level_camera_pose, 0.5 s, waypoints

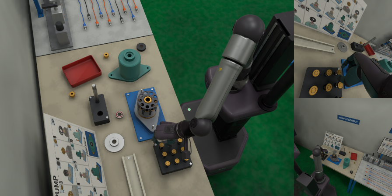R 108 1088 400, 0 100 0, -97 0 23, 13, tips 15 27 124, 15 66 125, 6 43 75, -10 40 66, -21 39 60. Base. Camera 2022, 4 87 49, 100 -4 0
R527772350500600500403500523013t500500500i500500500m500500500r500500500l500500500 B500500500

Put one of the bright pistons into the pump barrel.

R527776350500600500403500524004t500507500i500494500r500500501l500499500
